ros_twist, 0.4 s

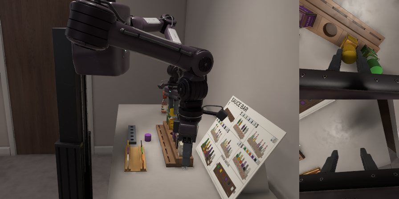R 386 -377 1057, 0 0 -100, -15 -99 0, 50. L 339 206 1005, 1 0 -100, -60 80 0, 30. Base. Camera 336 -1091 1432, -9 96 -27, 99 10 3

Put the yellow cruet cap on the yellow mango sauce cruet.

right_twist: {linear: {x: 0.000, y: 0.000, z: 0.000}, angular: {x: 0.00, y: 0.00, z: 0.00}}
right_gripper: {position: 0.050}
left_twist: {linear: {x: 0.000, y: -0.001, z: -0.001}, angular: {x: 0.01, y: -0.01, z: -0.08}}
left_gripper: {position: 0.045}
cmd_vel: {linear: {x: 0.000, y: 0.000}, angular: {z: 0.000}}
